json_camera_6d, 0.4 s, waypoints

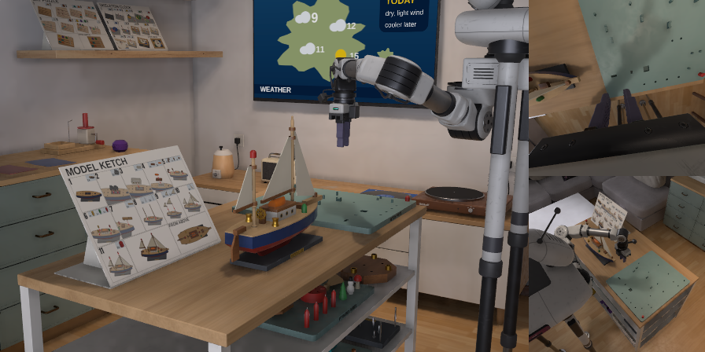R 240 -102 1908, 0 98 18, 53 -15 83, 24. Base. Camera 521, 0 -98 -19
{"arm": {"position": [0.240, -0.102, 1.908], "rotation": [-0.846, -0.101, 0.523, 0.533, -0.154, 0.832], "gripper": 0.024}, "base": [0.000, 0.000, 0.000]}

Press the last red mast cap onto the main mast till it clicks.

{"arm": {"position": [0.341, -0.060, 2.018], "rotation": [-0.846, -0.102, 0.524, 0.533, -0.160, 0.831], "gripper": 0.024}, "base": [0.000, 0.000, 0.000]}
